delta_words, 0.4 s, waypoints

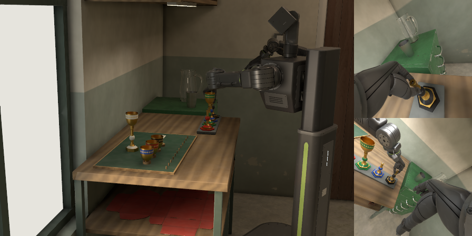R 451 365 2628, 0 100 0, -90 0 43, 81, tips 13 -10 103, 18 89 104, 3 90 105, -11 90 102, -24 88 86. L 216 519 2621, 18 98 11, 52 0 -85, 2, tips 13 -29 105, 13 -51 105, 6 -38 53, -9 -36 47, -18 -35 43. Base. Camera 1394, 0 23 97, 100 -1 0

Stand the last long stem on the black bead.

R left 1 tipaway 0t500500500 L down 12 ccw 1 open 2t500501500i500499500m500500500r500500500l501501501 B500500500
